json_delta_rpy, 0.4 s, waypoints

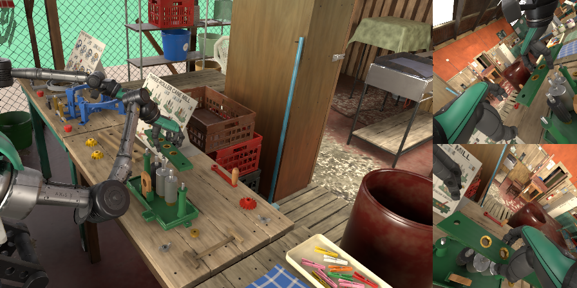R 579 -14 233, -1 -2 -100, 99 -11 0, 41, tips 15 21 124, 24 77 125, 6 77 125, -10 43 56, -22 42 51. L 595 170 255, 32 -27 -91, -70 58 -42, 65, tips 15 -7 125, 24 -87 126, 6 -87 125, -10 -40 66, -22 -39 60. Base. Camera 53 -905 840, 56 67 -49, 79 -60 8

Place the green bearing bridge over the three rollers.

{"right": {"position": {"x": -1.2, "y": 11.4, "z": -11.6}, "rotation": {"roll": 0.4, "pitch": -0.3, "yaw": 5.5}, "grip": 0.28, "thumb": {"thumb_x": 5.2, "thumb_y": 43.9, "thumb_z": -19.3}, "index": {"index_x": -2.5, "index_y": -24.6, "index_z": -6.8}, "middle": {"middle_x": -0.6, "middle_y": -23.7, "middle_z": -9.0}, "ring": {"ring_x": -0.4, "ring_y": -0.6, "ring_z": 0.6}, "little": {"little_x": 0.4, "little_y": 0.0, "little_z": -0.1}}, "left": {"position": {"x": -1.4, "y": -0.2, "z": 0.7}, "rotation": {"roll": -0.1, "pitch": -0.1, "yaw": 0.0}, "thumb": {"thumb_x": 0.1, "thumb_y": 0.3, "thumb_z": 0.0}, "index": {"index_x": 0.0, "index_y": -0.1, "index_z": 0.0}, "middle": {"middle_x": 0.0, "middle_y": -0.1, "middle_z": 0.0}, "ring": {"ring_x": 0.0, "ring_y": 0.0, "ring_z": 0.1}, "little": {"little_x": 0.2, "little_y": 0.0, "little_z": 0.1}}, "base": {"forward": 0.1, "left": 0.0, "turn_left": 0.0}}
